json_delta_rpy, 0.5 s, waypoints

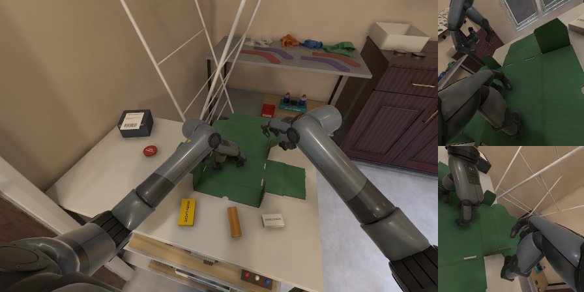R 681 -18 900, 21 1 -98, 63 76 15, 25, tips 17 17 108, 27 75 109, 6 44 75, -13 40 67. L 589 127 806, 1 -2 -100, -57 82 -2, 34, tips 18 -12 111, 27 -81 113, 6 -44 75, -13 -40 67. Base. Head 17 45. Camera 124 24 1384, 68 21 -70, 29 -96 0

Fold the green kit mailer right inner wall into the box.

{"right": {"position": {"x": -50.2, "y": -101.8, "z": -30.7}, "rotation": {"roll": 0.0, "pitch": 0.6, "yaw": 0.1}, "grip": 0.27, "thumb": {"thumb_x": -0.2, "thumb_y": -0.9, "thumb_z": 0.1}, "index": {"index_x": 0.2, "index_y": 0.1, "index_z": 0.1}, "middle": {"middle_x": 0.0, "middle_y": -0.8, "middle_z": 0.0}, "ring": {"ring_x": 0.0, "ring_y": 0.0, "ring_z": 0.3}}, "left": {"position": {"x": -1.0, "y": -0.7, "z": -14.8}, "rotation": {"roll": 0.5, "pitch": 0.1, "yaw": 0.3}, "grip": 0.39, "thumb": {"thumb_x": -0.5, "thumb_y": -0.2, "thumb_z": 1.7}, "index": {"index_x": 0.9, "index_y": -7.2, "index_z": 2.0}, "middle": {"middle_x": 0.0, "middle_y": -0.3, "middle_z": -1.3}, "ring": {"ring_x": 0.0, "ring_y": 0.0, "ring_z": -0.7}}, "base": {"forward": 0.0, "left": 0.0, "turn_left": 0.1}}
